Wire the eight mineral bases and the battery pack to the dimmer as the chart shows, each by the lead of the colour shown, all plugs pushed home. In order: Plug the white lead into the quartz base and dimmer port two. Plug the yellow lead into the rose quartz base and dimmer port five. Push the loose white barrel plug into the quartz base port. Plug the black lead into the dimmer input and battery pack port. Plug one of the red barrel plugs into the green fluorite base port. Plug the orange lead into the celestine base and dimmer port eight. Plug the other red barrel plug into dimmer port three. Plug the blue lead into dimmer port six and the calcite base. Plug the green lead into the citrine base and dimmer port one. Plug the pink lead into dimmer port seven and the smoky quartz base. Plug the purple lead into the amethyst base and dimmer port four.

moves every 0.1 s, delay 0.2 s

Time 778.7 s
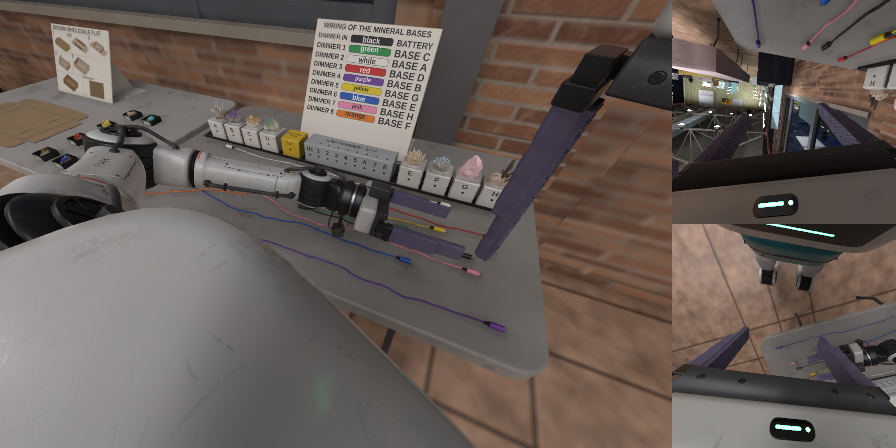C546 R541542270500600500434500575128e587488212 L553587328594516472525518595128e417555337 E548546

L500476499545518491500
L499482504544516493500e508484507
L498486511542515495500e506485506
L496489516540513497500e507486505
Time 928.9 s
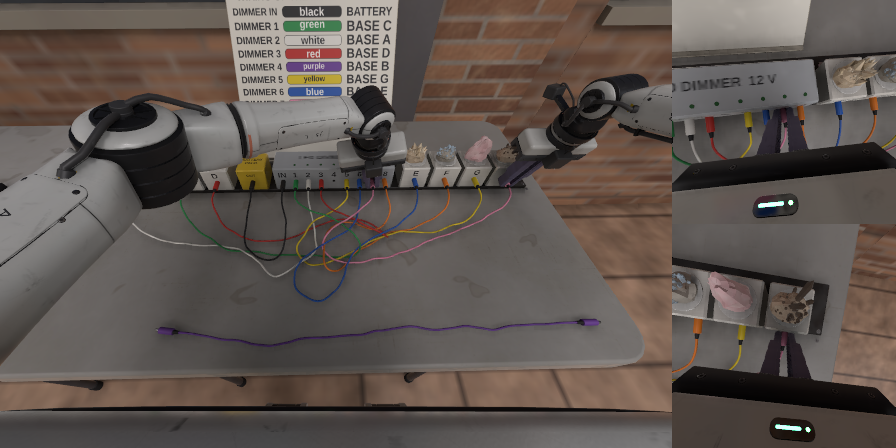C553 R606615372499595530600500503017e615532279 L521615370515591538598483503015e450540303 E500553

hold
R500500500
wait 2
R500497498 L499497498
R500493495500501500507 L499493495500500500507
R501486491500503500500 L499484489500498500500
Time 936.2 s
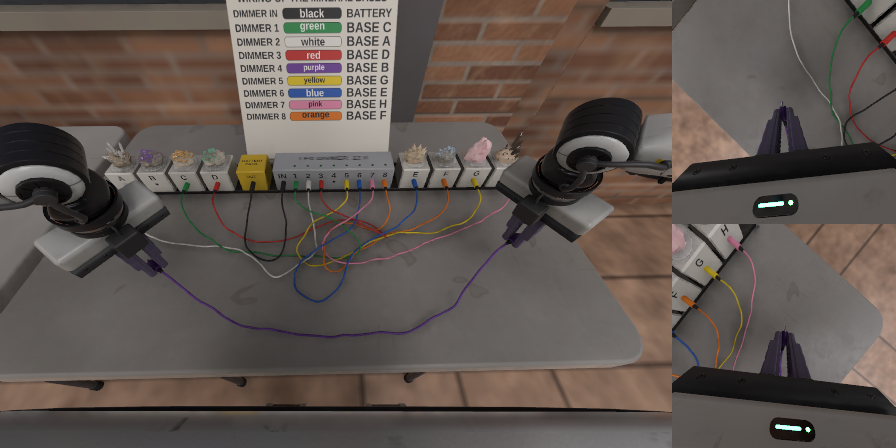C553 R582605323524596516556500417010e625525265 L415606308482598512558500581011e367530257 E500553

R449498521501484501500 L484499527500515500500
R448499520501484501500e468494530 L482499526500514500500
R448499520500484501500 L481499525501514500500
R448499519500484500500 L479499524501515500500
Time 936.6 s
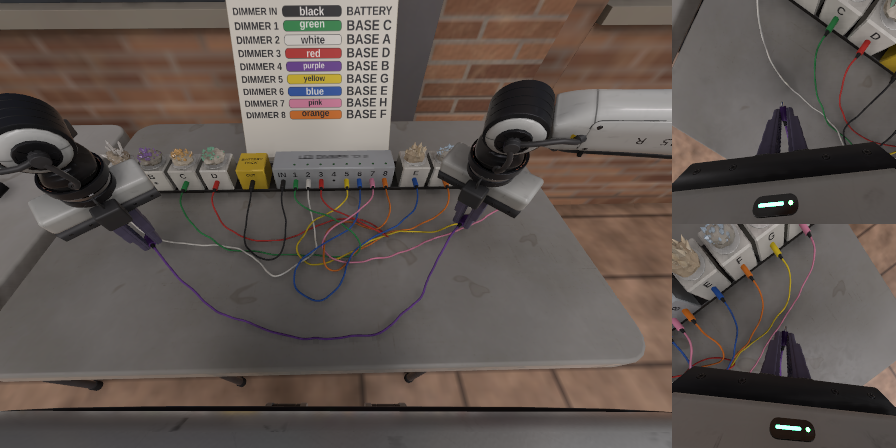C553 R560604333520596522574500433010e612523281 L408605321486598516575500566011e366529256 E500553

R448499517501484500500 L479499524501515501500
R447499516501484501500 L478498524501515501500
R447499514500484501500 L477498522501515500500
R446499514500484501500e461501516 L476499521500515500500
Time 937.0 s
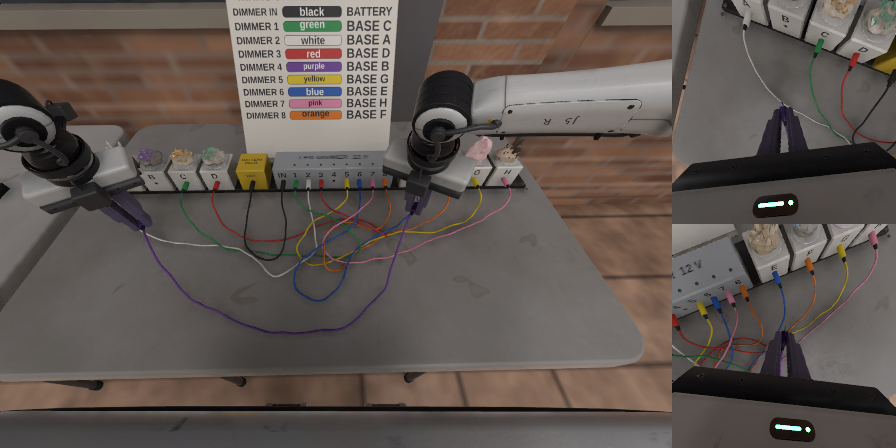C553 R537604341514596526588499453010e596522293 L399604332489598519588500548011e366529256 E500553

R447499515501484501500e462501513 L477500521500515500500
R448500515501484501500e461504511 L481503521501515500500
R451503516501484501500e462508509 L485507520501514500500
R461510518501484501500e470511506 L490513519501514501500
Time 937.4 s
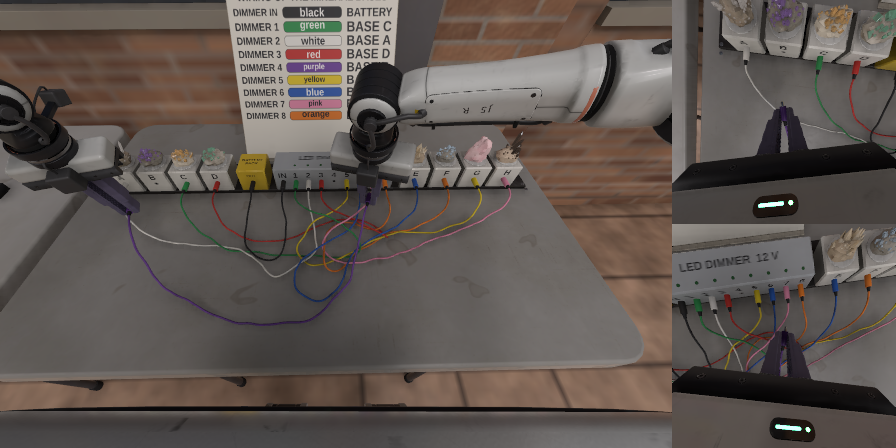C553 R513604347507596528597500476010e579523300 L389605341495598521596499526011e367530257 E500553

R474517520501486500500 L496518517500513501500
R487519518501489500500 L500516512500510500500
R496516513501493501500 L500510508501506500500
R501508506501497501500 L500504504501503500500
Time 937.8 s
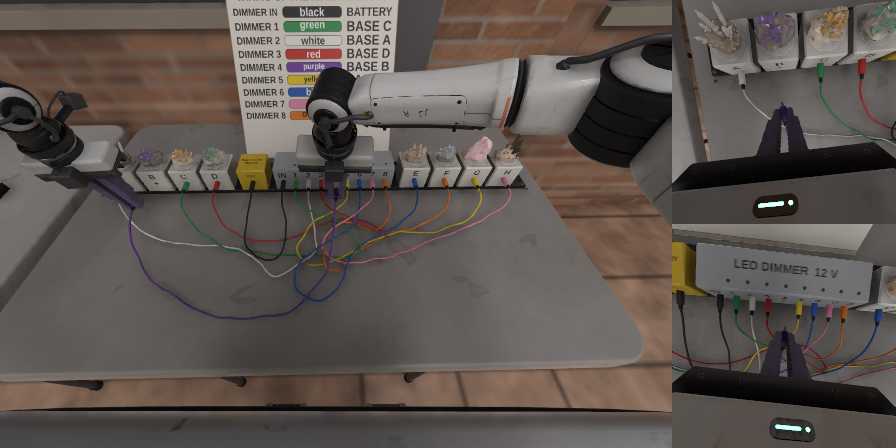C553 R498609355501596529600500498010e564528303 L386611349499598522600500506011e369531262 E500553

R502502502
hold
hold
R500501503 L500501503
R500502506 L500502508
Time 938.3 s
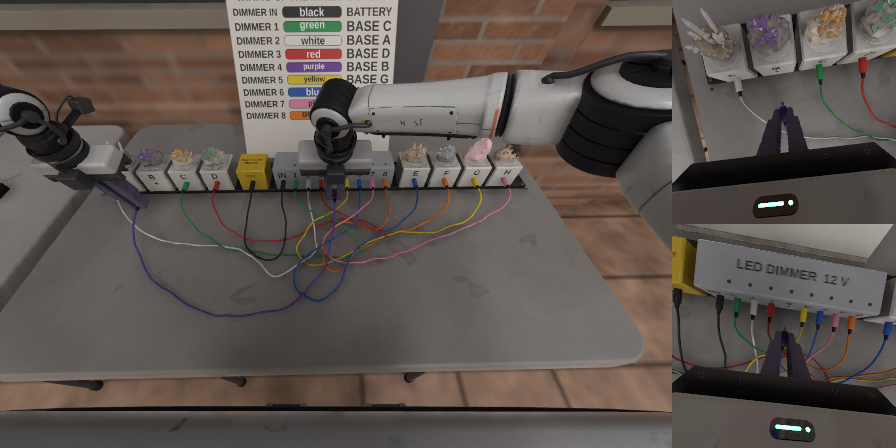C553 R497612358499595530600501502010e563531303 L386613351500597522600500502011e370532263 E500553

R500505509 L500504515
R500506513 L499505520
R499506515 L499505522500499501500
R499505515 L499505521
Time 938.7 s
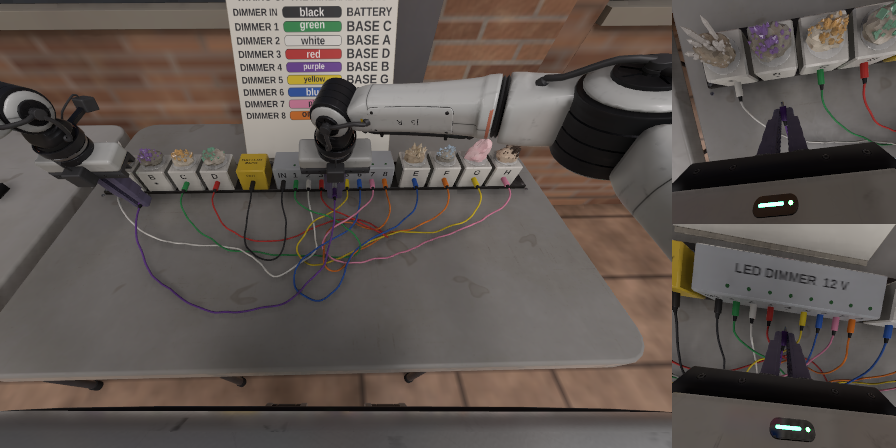C553 R498613360499595530600500502010e562532304 L386614354500597522600500502011e372533267 E500553

R500503513 L500503517
R500501511 L500501514
R500500512 L499499513
R501499513500500499500 L499499512
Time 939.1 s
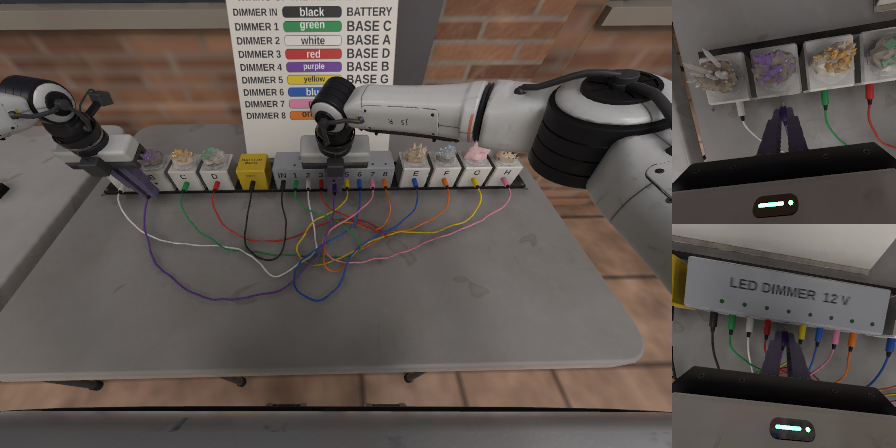C553 R497615366499596529600500502010e558535304 L385616363499598522600500503011e377534275 E500553

R500499515 L500498514
R500499518 L500498517
R500498517 L500498517
R500498517 L500498515
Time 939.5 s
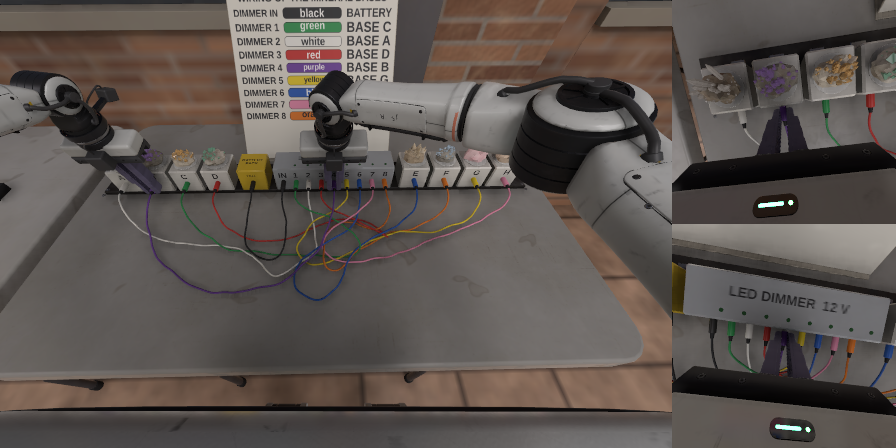C552 R497615370500596527600499503010e553536304 L385616367499598520600500503011e381535280 E500553

R500498516
R500498515 L500498513
R500499511 L500499509
R500500507 L500500505
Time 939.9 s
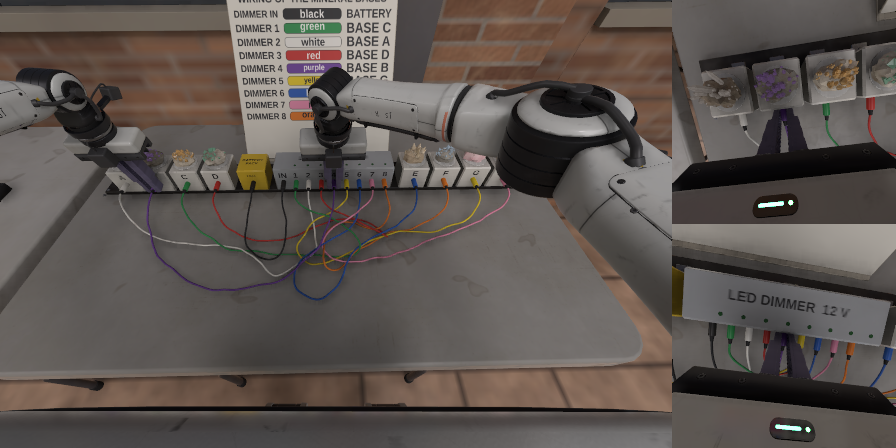C552 R497615371500597525600499502010e550537304 L385616368499598518600500503011e383536283 E500553

R501500504 L500500503
R501501502 L500500500
R501501501
hold
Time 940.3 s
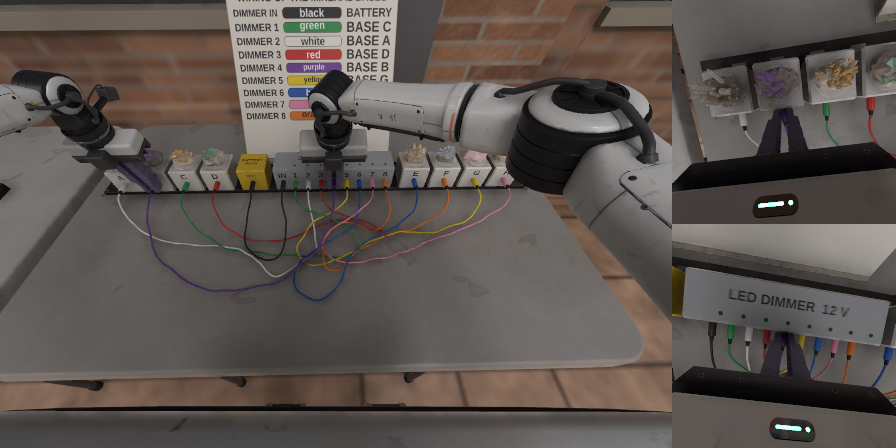C553 R497615370500596528600500502010e553536304 L385616367499598521600501503011e381535279 E500553

R501500502501500500500
hold
R501500501500500500510 L500500500500500500510
R501500501500500500508 L500500500500500500508
hold
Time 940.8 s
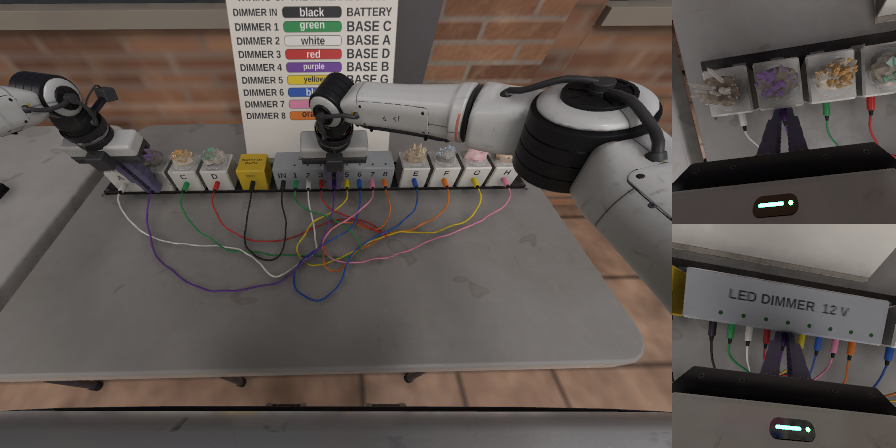C553 R497615370499596529600500503010e555536304 L385616367499598522600500503011e380535278 E500553

hold
hold
hold
hold
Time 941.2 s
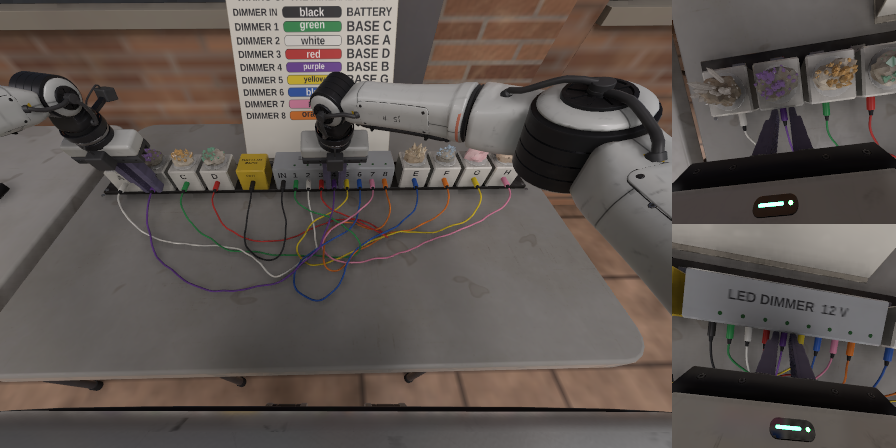C553 R497615370499596529600500503018e555536303 L385616367499598522600500503019e380535278 E500553

hold
R500497498 L500497498
R500493496500500500532 L500493496500500500531
R500485491 L500485492
R500478486e506492500 L501477487e489486486
R502470482e516479499 L499469482501500500500
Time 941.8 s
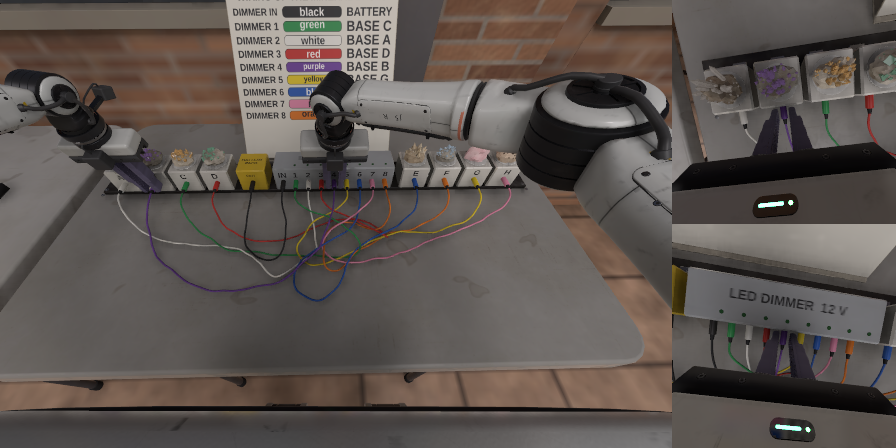C553 R497615369499596529600500503018e556535303 L385615366499598522600500503019e379534277 E500553

R505464479 L497464480502500500500
R510461478 L491462479
R516463479 L485463479501501499500
R522463481 L480462481502501499500
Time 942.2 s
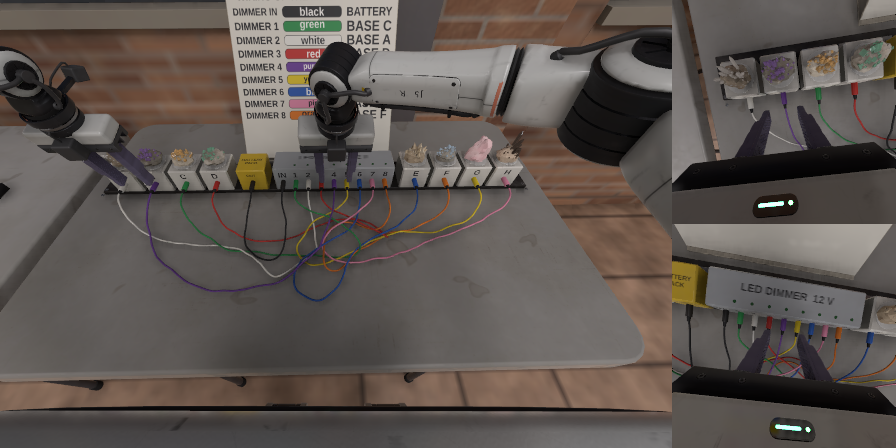C553 R498601362499595530600500503050e563526303 L385601359499597524600501503050e373528269 E500553

R525464482 L476463481502500500500
R525465483 L476465483501500500500
R524468485500500500500 L478468484501500500500
R518476488 L484476488501500500500
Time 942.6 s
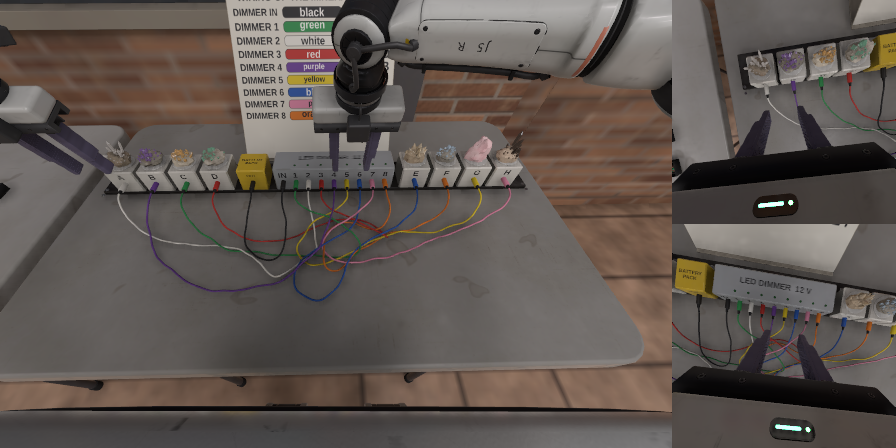C553 R507585353499595530600500503050e575516300 L376585350499596528600500502050e367525257 E500553

R512485492 L489485492
R505493497 L494493497500500500500
hold
R500500500
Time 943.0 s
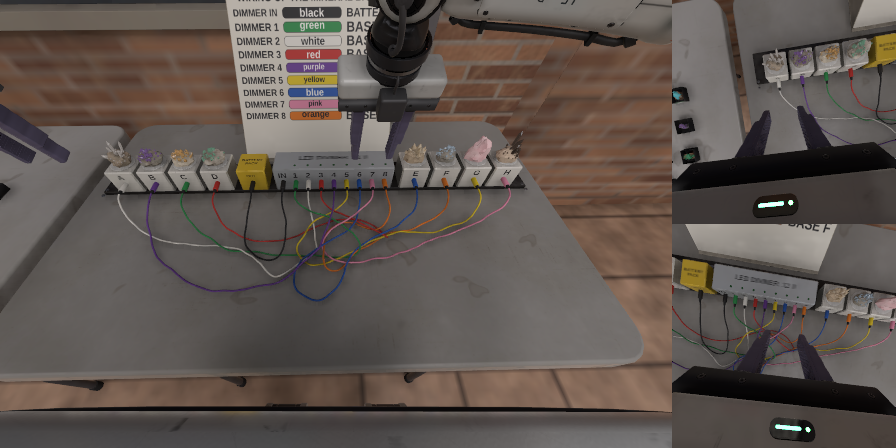C553 R515574348499595531600500503050e584511296 L369574345499596529600500502050e365525252 E500553

hold
hold
hold
hold
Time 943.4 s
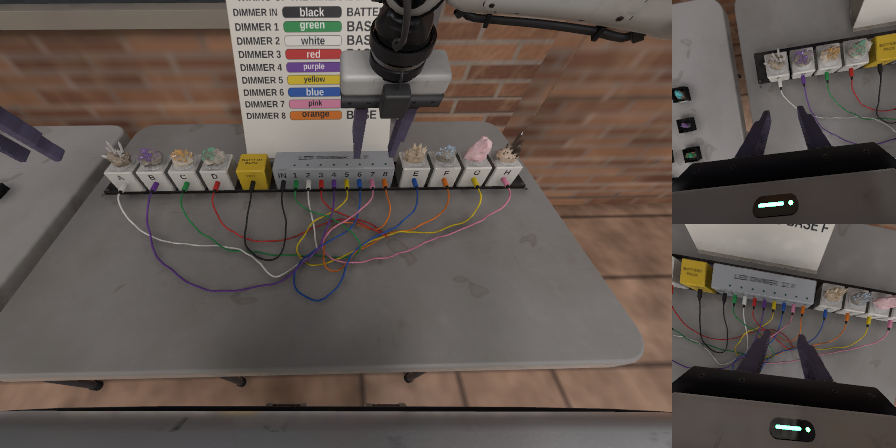C553 R515573347499595530600500503050e584511296 L368573344499596529600500502050e365525251 E500553

hold
hold
hold
hold
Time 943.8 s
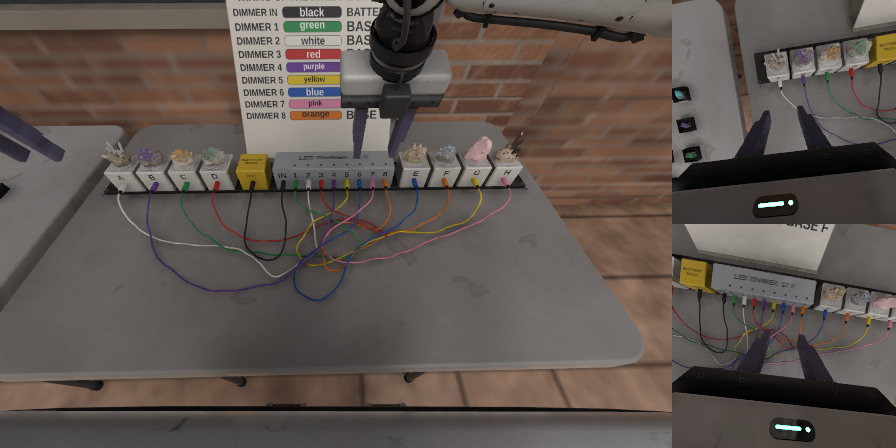C553 R515573347499595530600500503050e584511296 L368573344499596529600500502050e365525251 E500553

done
